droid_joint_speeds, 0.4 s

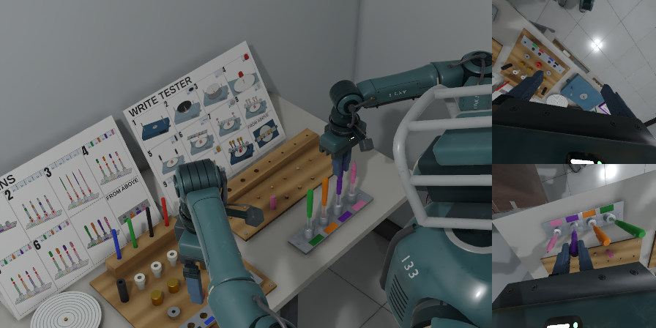R joints 50 99 -51 126 -86 86 -120, 307 -411 1006, 0 0 -100, 52 85 0, 16. L joints 127 27 -103 87 -58 96 -122, 453 110 1203, 0 0 -100, 0 100 0, 110. Torso joints 427. Base. Camera 144 819 2134, 23 -71 -67, -96 -27 -4

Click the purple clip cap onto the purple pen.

[-0.08, -0.02, -0.09, -0.02, -0.10, -0.14, 0.00, 1.00, 0.00, -0.01, 0.00, -0.01, 0.00, 0.00, 0.00, 0.00, 0.000, 0.000, 0.000, 0.000]
